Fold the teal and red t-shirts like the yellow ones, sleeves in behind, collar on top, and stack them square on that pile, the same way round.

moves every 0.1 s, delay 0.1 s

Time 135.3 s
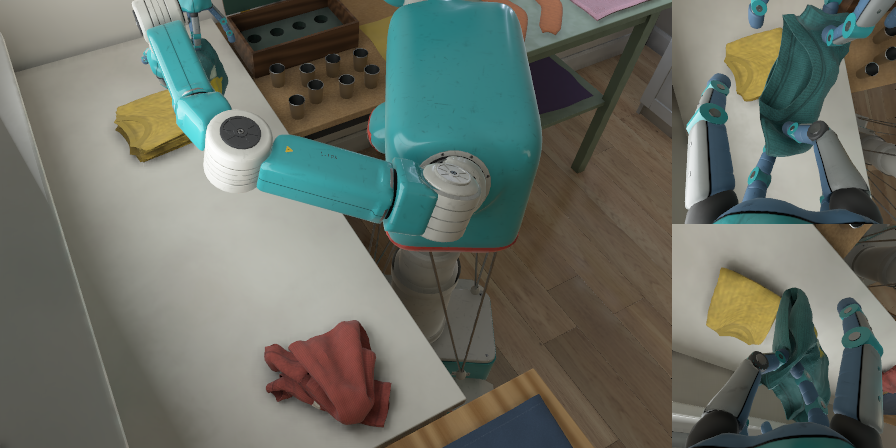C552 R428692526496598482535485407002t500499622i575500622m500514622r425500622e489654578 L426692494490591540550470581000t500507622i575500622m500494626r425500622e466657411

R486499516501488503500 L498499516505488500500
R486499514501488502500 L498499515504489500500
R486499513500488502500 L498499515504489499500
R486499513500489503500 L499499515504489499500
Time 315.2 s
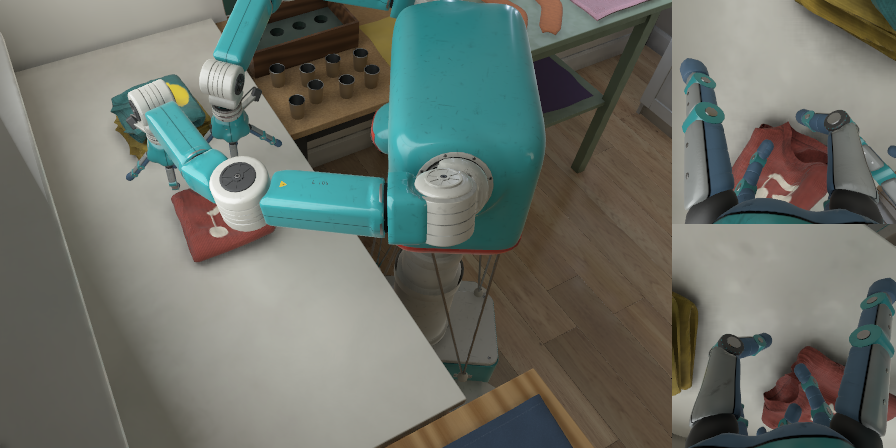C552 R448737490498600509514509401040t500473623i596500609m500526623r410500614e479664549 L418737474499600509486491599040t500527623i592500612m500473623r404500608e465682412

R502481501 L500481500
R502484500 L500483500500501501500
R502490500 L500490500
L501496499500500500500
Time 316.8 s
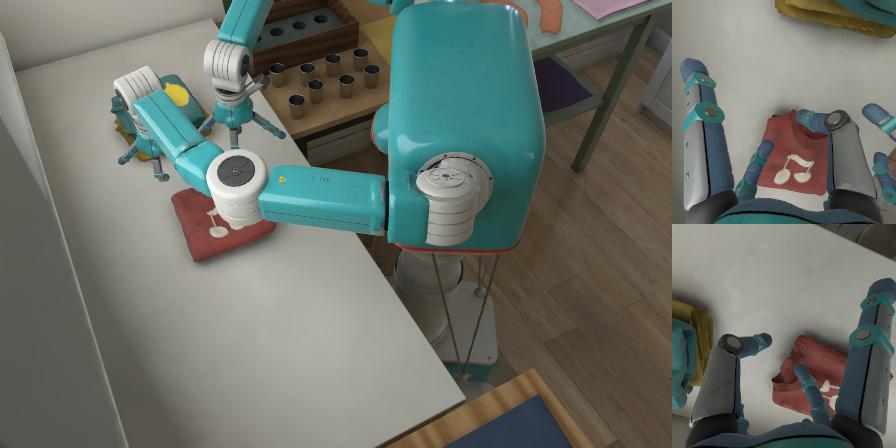C552 R451729489496600506500506400040t500473623i596500609m500526623r410500614e480660552 L416729470501599510511490599040t500527623i592500612m500473623r404500608e464678410

R505498497498507502500 L499498494500513500500
R504498497497507502500 L500498494500513500500
R504499496497508502500 L500498495500514500500
R504499496497508502500 L501499494500515500500
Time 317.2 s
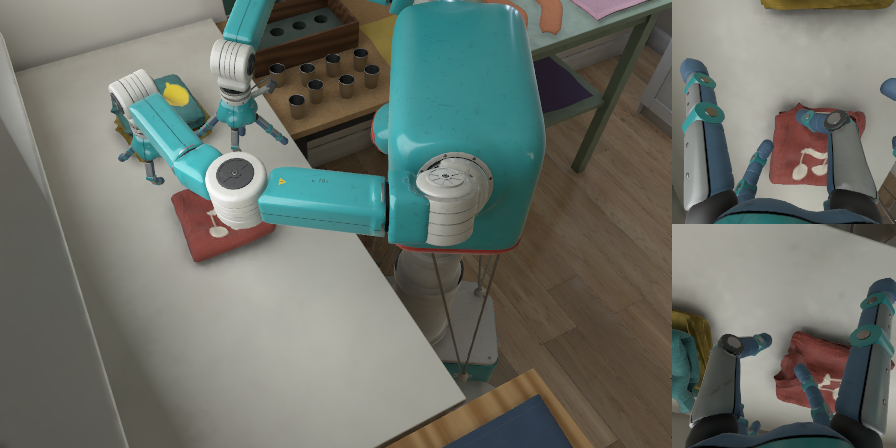C552 R452729487493600503489502401040t500473623i596500609m500526623r410500614e481660553 L416729468503599510531490595040t500527623i592500612m500473623r404500608e464678410

R504499495497508502500e501496500 L502499494500515499500
R504499494497508501500 L502499494500516499500
R504499494497508501500 L502499494501517499500
R504499493496507501500 L502499494501517499500
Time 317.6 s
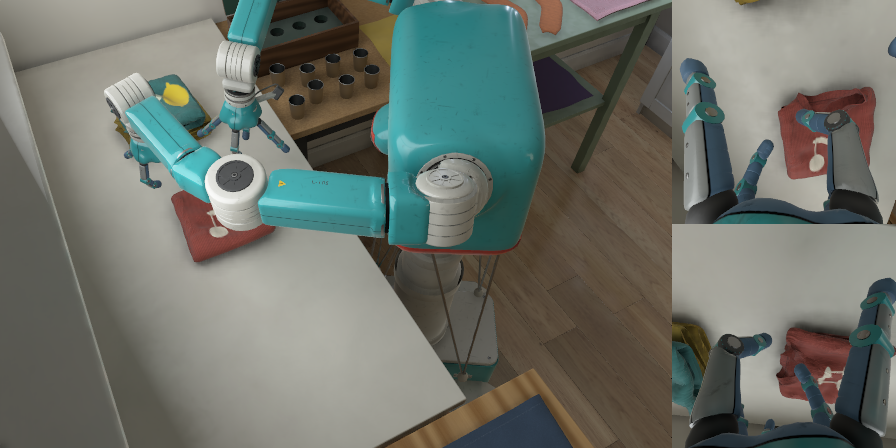C552 R454729485491600499476497403040t500473623i596500609m500526623r410500614e481659553 L416729465506599509553489584040t500527623i592500612m500473623r404500608e464679408

R504500492496507501500 L503501494501517498500
R503501492497508502500 L503501494501518498500
R503502492497508502500 L502501495501518499500
R504501493497508501500 L502501495500517499500
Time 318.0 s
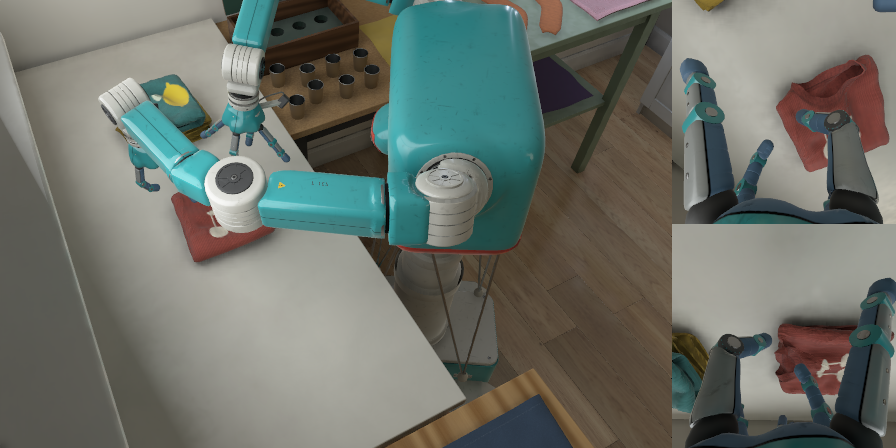C552 R455730481489599495465491407040t500473623i596500609m500526623r410500614e481660552 L417730462511599509573486566040t500527623i592500612m500473623r404500608e464679408

R503501494496508501500 L503502496500517498500
R502502494496508501500 L503501496501517498500
R502502494497507500500 L503502496501516499500
R501502494497506499500 L504503496501514499500
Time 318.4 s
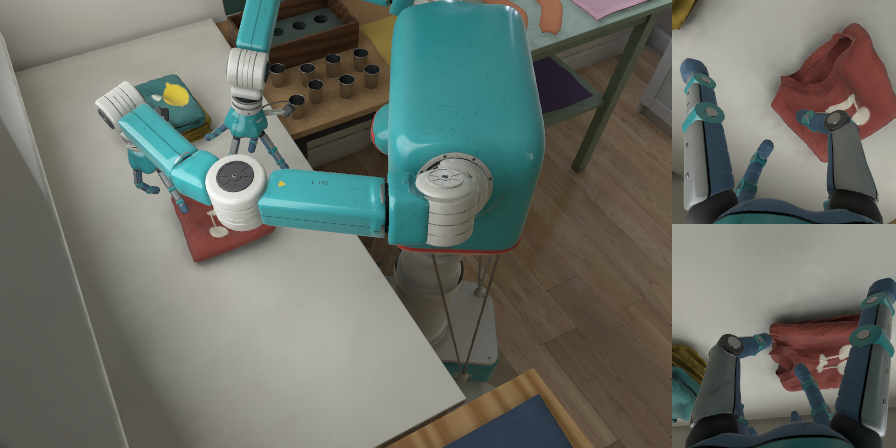C552 R455732478487599491455486412040t500473623i596500609m500526623r410500614e480661552 L418732461516599506588483545040t500527623i592500612m500473623r404500608e464680409

R501503495497506500500 L504503497501514499500
R501503495497506500500 L504503498501514499500
R501503495497506499500 L504503498501513499500
R500503496497506499500 L504504498500512499500
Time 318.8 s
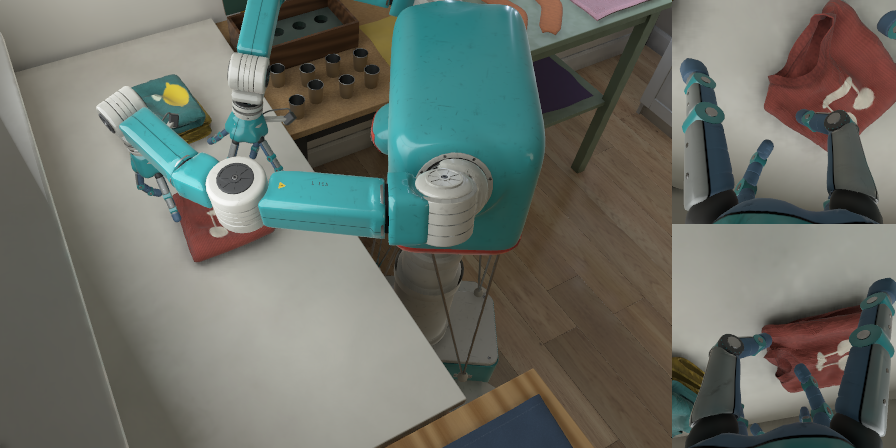C552 R455733476487598488446483417040t500473623i596500609m500526623r410500614e480663551 L419734459519598504595481526040t500527623i592500612m500473623r404500608e464681409

R499503497497505500500 L504504499500511499500
R500503497497505500500 L504503499501510499500
R500503497498505500500 L504503499501510499500
R500503497498504500500 L504503499500509499500
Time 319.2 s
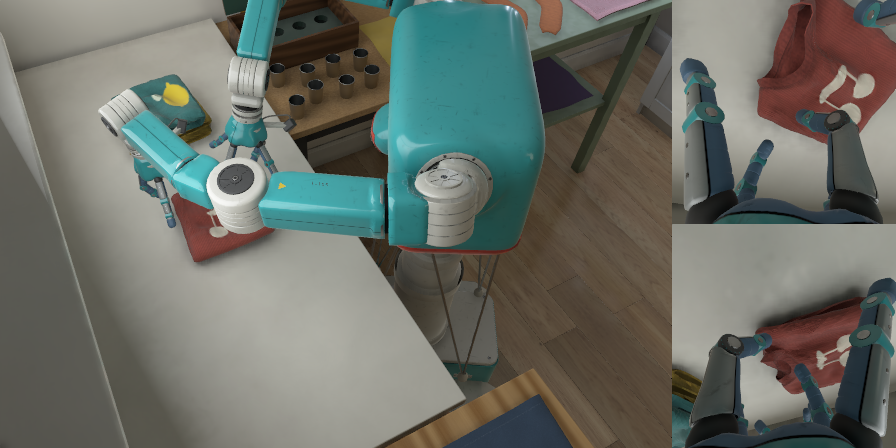C552 R455735474486598485440480423040t500473623i596500609m500526623r410500614e479664551 L421736459521598502597479510040t500527623i592500612m500473623r404500608e464682410

R500502497498504500500 L503503500500508499500
R500501498499503500500 L503502500501507500500
R500500499
L501499499
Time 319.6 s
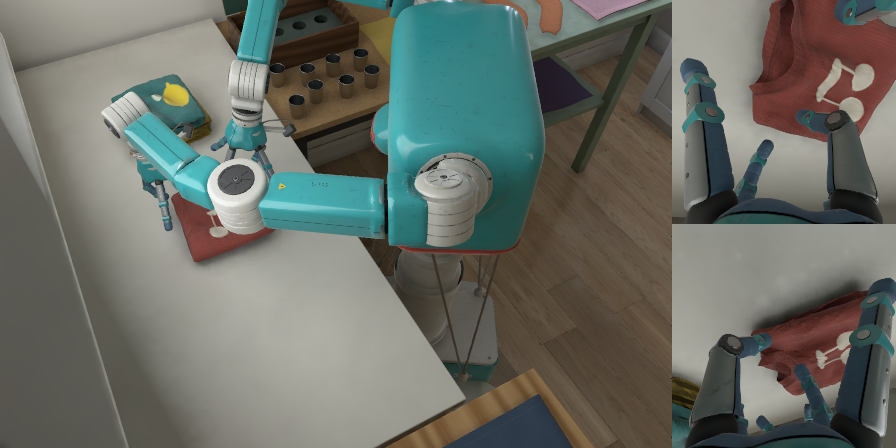C552 R454737474486598484437478426040t500473623i596500609m500526623r410500614e479665551 L422737458522598500598478500040t500527623i592500612m500473623r404500608e464683410

R501499500499500500500
hold
hold
R501501499t500497500m500504500e500498498 L501501499t500502500m500498500
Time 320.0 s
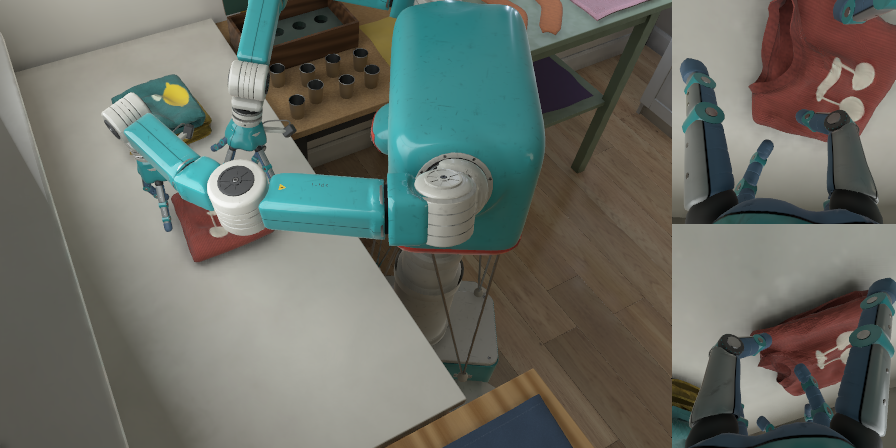C552 R454737473486598483437478426040t500473623i596500609m500526623r410500614e479666551 L422737458522598500598478500040t500527623i592500612m500473623r404500608e464683410

R501504499 L501504499
R502506497t500497500 L502507499t500502500
R502508497 L502508499
R502509498 L502509498
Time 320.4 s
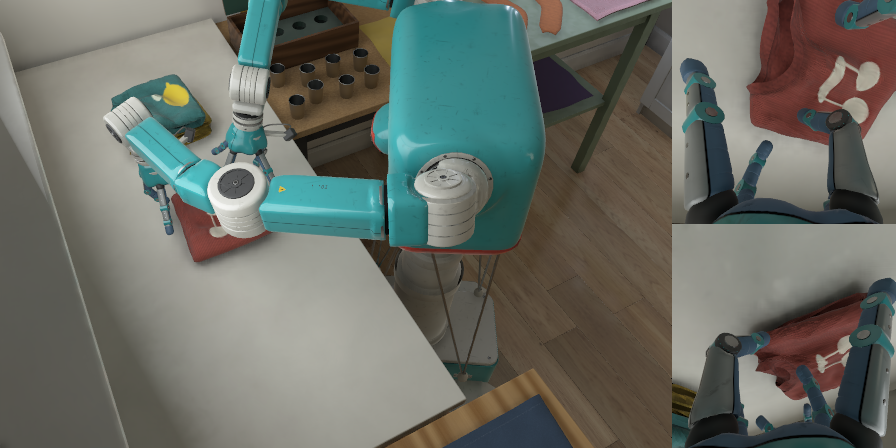C552 R455740473486598483437478426046t500470623i596500609m500530623r410500614e479667550 L422741458522598500598478500044t500529623i592500612m500472623r404500608e464685409

R502510498 L502510498
R501510499 L502510499
R501510499 L502510500
R501510499 L502509500
